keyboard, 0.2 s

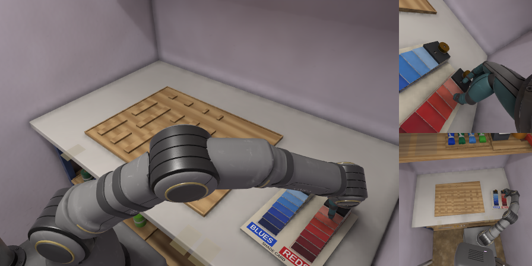R 305 593 447, 1 100 0, 65 0 76, 20, tips 13 15 104, 12 59 105, 6 37 62. Base. Camera 651, -2 62 79, 100 4 0

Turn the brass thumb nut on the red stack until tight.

> d3 w12
